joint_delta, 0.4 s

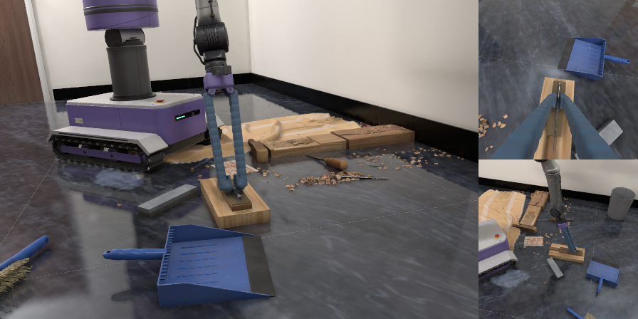R joints 25 102 69 33 -13 -15, 736 -388 82, 26 -26 -93, -70 -72 1, 9. Torso joints 24. Camera 1318 -1278 472, -51 81 -29, 86 51 -6

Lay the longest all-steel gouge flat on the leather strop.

R499500499514501492511
